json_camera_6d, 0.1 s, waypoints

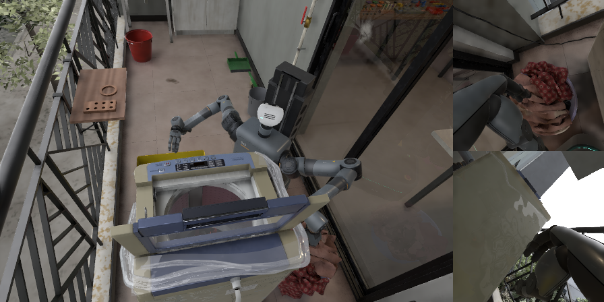R -313 -4 1631, -10 99 -11, 13 -10 -99, 43, tips 17 17 123, 26 77 124, 6 77 124, -15 77 121. L 357 394 1263, -28 8 96, -58 -81 -10, 90, tips 17 8 123, 28 -97 126, 6 -101 125, -17 -101 121. Base. Camera 1770, 9 -63 -77
{"right": {"position": [-0.313, -0.004, 1.631], "rotation": [0.986, 0.116, 0.119, 0.131, -0.098, -0.987], "gripper": 0.043, "thumb": [0.017, 0.017, 0.123], "index": [0.026, 0.077, 0.124], "middle": [0.006, 0.077, 0.124], "ring": [-0.015, 0.077, 0.121]}, "left": {"position": [0.357, 0.394, 1.263], "rotation": [-0.764, 0.585, -0.270, -0.582, -0.807, -0.103], "gripper": 0.090, "thumb": [0.017, 0.008, 0.123], "index": [0.028, -0.097, 0.126], "middle": [0.006, -0.101, 0.125], "ring": [-0.017, -0.101, 0.121]}, "base": [0.000, 0.000, 0.000]}

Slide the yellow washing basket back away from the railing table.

{"right": {"position": [-0.301, -0.008, 1.730], "rotation": [0.985, 0.117, 0.130, 0.118, 0.111, -0.987], "gripper": 0.044, "thumb": [0.017, 0.017, 0.124], "index": [0.026, 0.076, 0.125], "middle": [0.006, 0.077, 0.124], "ring": [-0.015, 0.077, 0.121]}, "left": {"position": [0.357, 0.394, 1.263], "rotation": [-0.757, 0.595, -0.270, -0.590, -0.800, -0.108], "gripper": 0.091, "thumb": [0.017, 0.008, 0.124], "index": [0.029, -0.101, 0.125], "middle": [0.006, -0.101, 0.125], "ring": [-0.018, -0.101, 0.121]}, "base": [0.000, 0.000, -0.001]}
